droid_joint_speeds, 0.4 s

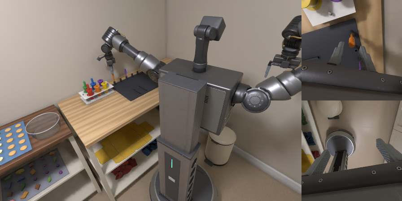R joints -31 140 54 119 -75 40 160, 427 -310 271, 0 0 -100, 0 -100 0, 110. L joints 17 122 -62 72 -58 40 23, 134 825 142, 0 0 -100, 63 78 0, 36. Torso joints 686. Base. Camera -635 -289 754, 60 54 -59, 63 -77 -7

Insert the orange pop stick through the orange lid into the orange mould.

[0.00, 0.00, 0.00, 0.00, 0.00, 0.00, -0.01, 0.00, 0.15, -0.10, -0.12, 0.04, 0.08, -0.13, 0.05, 0.67, 0.000, 0.000, 0.000, 0.000]
